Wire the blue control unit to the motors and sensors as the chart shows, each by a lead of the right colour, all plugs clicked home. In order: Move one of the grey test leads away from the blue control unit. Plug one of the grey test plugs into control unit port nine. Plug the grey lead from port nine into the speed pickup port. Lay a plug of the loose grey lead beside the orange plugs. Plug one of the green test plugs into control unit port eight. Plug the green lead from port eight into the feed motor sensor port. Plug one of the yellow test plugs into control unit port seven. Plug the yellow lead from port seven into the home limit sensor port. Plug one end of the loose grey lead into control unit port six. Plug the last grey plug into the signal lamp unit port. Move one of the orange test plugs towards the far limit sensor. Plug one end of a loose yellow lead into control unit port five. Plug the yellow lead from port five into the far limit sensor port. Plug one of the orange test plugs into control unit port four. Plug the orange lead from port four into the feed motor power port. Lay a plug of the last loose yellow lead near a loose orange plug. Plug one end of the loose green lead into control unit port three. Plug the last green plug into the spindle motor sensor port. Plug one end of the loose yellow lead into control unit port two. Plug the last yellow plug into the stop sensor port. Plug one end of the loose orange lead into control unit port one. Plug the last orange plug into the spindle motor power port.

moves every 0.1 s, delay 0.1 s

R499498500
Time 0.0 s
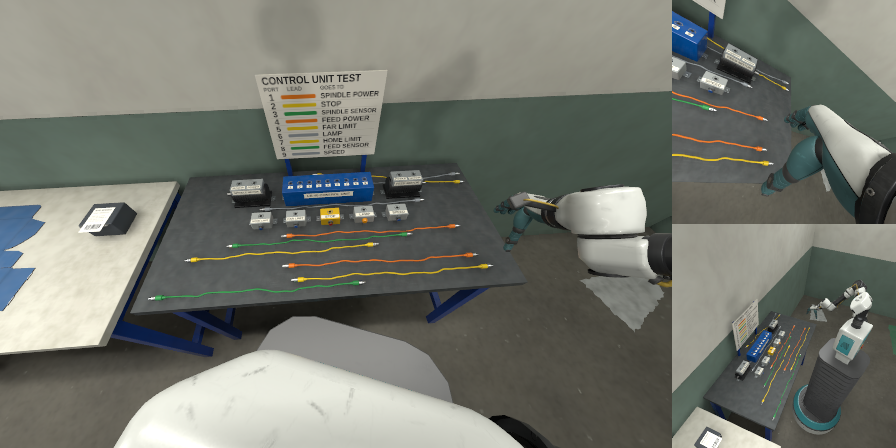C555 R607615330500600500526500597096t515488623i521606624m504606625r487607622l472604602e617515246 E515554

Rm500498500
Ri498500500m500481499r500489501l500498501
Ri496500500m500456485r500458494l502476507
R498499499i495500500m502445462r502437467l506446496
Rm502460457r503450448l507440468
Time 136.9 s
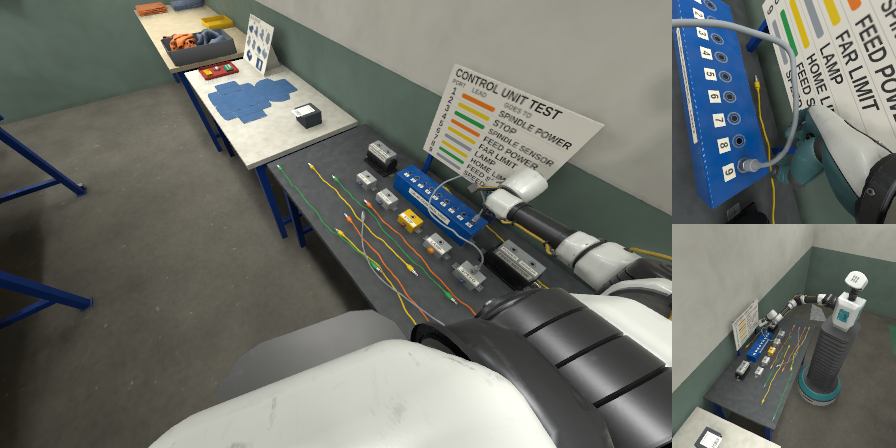C556 R631649372520598495523500597013t517527607i518566608m506544574r490540566l479539560e615580272 E482555

hold
hold
hold
hold
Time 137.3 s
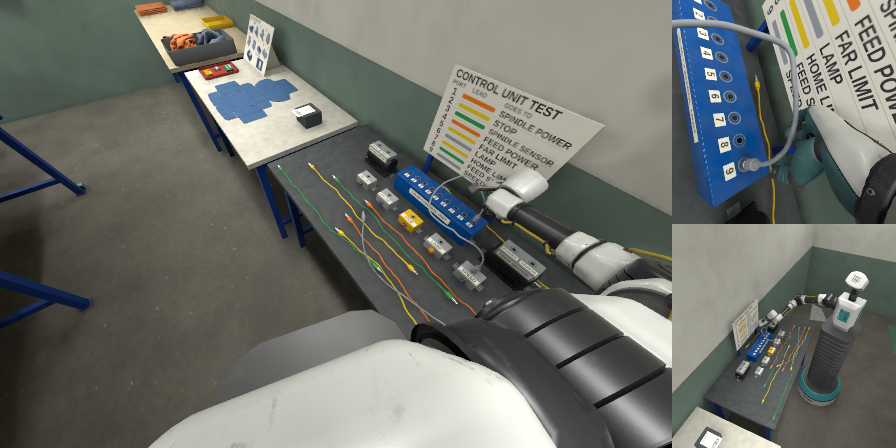C556 R631649372520598495523500597013t517527607i518566608m506544574r490540566l479539560e615581272 E482555

hold
R498496501501497497500
R498495504502494494500
R498495507503491491500
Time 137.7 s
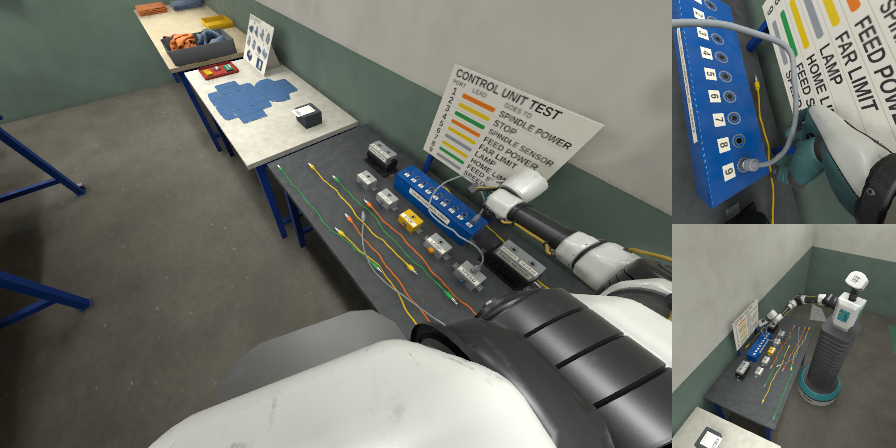C556 R631649373522598496522499598013t517527607i518566608m506544574r490540566l479539560e615581272 E482555

R498493509504489489500
R497492510504488488500
R495492510504488488500
R494492510504488487500
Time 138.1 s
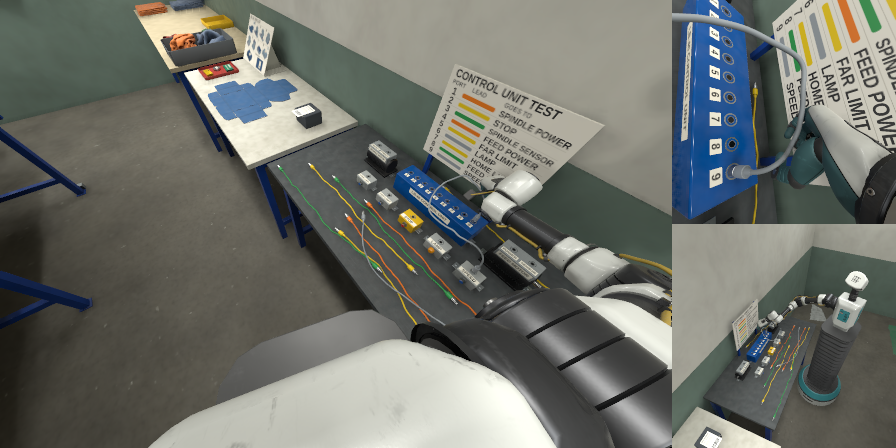C556 R631646378538592506504492600013t517527607i518566608m506544574r490540566l479539560e613586271 E482555

R494492509504488487500
R494492509504488487500
R493491509504488487500
R492491509503489487500
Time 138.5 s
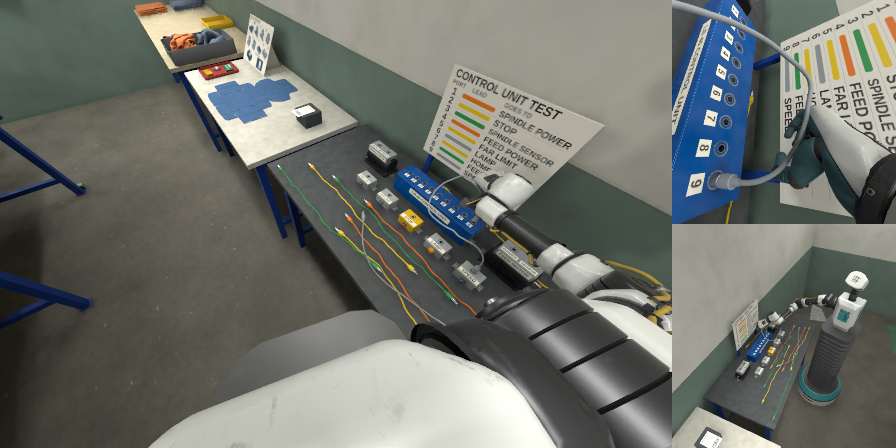C556 R630643382553583519484488598013t517527607i518566608m506544574r490540566l479539560e610590271 E482555

R491492508503490487500
R491492507503491488500
R493494505502492491500
R496495503501495495500
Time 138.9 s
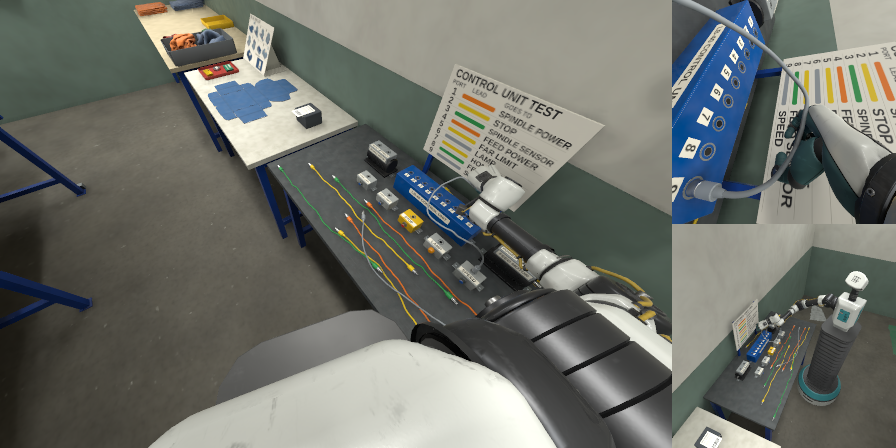C556 R627640386563572530469488594013t517527607i518566608m506544574r490540566l479539560e608594270 E482555

hold
hold
hold
R495499493
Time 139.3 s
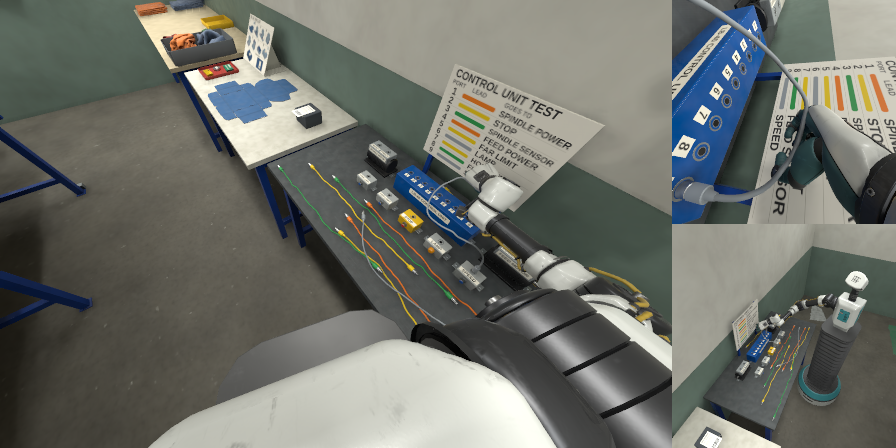C556 R627639387564570532466489593013t517527607i518566608m506544574r490540566l479539560e608594270 E482555

R492498486
R489498480
R487498477
R485499475499501499500
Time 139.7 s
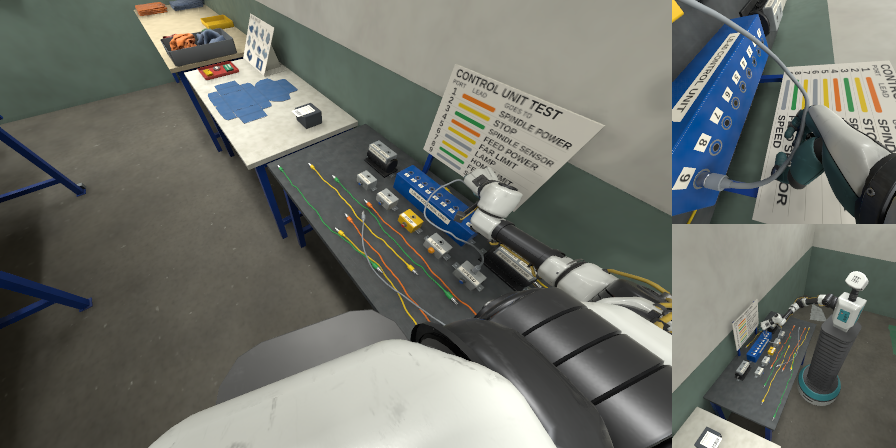C556 R622639380564570532466489593013t517527607i518566608m506544574r490540566l479539560e614585266 E482555

R486500476497502498500
R485502476493504495500
R486504476489505493500
R486505476486506493500t500500499
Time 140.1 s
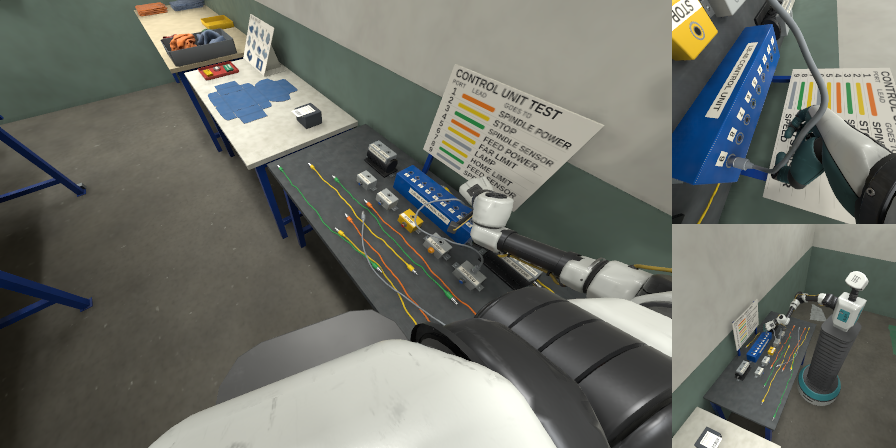C556 R617641369570568523470499595013t517527607i518566608m506544574r490540566l479539560e617580264 E482555

R487504477484505493500
R487504477482503493500
R487503478481502494500t501499500
R488503480481501496500
